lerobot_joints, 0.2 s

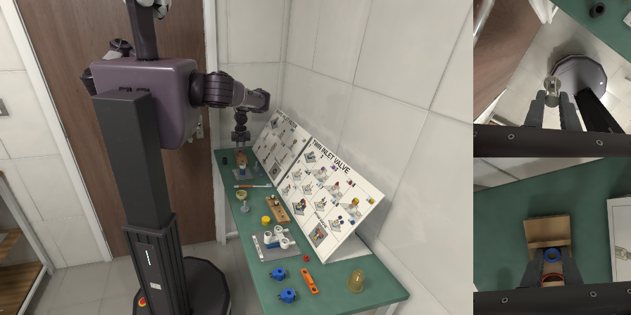R joints 69 23 -90 51 -71 -10 99, 579 -196 30, 1 0 -100, 30 -95 0, 23. L joints 108 20 -111 115 -70 9 147, 386 41 215, 0 0 -100, -58 -81 0, 19. Torso joints 861. Base. Camera -680 -459 701, 85 19 -49, 22 -97 0
{"right_j1.pos": 68.7, "right_j2.pos": 23.2, "right_j3.pos": -89.6, "right_j4.pos": 51.4, "right_j5.pos": -70.8, "right_j6.pos": -10.5, "right_j7.pos": 98.9, "right_grip.pos": 21, "left_j1.pos": 108.0, "left_j2.pos": 20.3, "left_j3.pos": -111.0, "left_j4.pos": 114.8, "left_j5.pos": -69.8, "left_j6.pos": 8.8, "left_j7.pos": 147.4, "left_grip.pos": 17, "t1.pos": 860.9, "forward.pos": 0.0, "left.pos": 0.0, "turn_left.pos": 0.0}

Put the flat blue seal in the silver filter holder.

{"right_j1.pos": 69.8, "right_j2.pos": 24.5, "right_j3.pos": -88.6, "right_j4.pos": 54.2, "right_j5.pos": -72.9, "right_j6.pos": -11.0, "right_j7.pos": 100.3, "right_grip.pos": 18, "left_j1.pos": 108.0, "left_j2.pos": 20.3, "left_j3.pos": -111.0, "left_j4.pos": 114.9, "left_j5.pos": -69.8, "left_j6.pos": 8.8, "left_j7.pos": 147.5, "left_grip.pos": 0, "t1.pos": 861.0, "forward.pos": 0.1, "left.pos": 0.0, "turn_left.pos": 0.0}
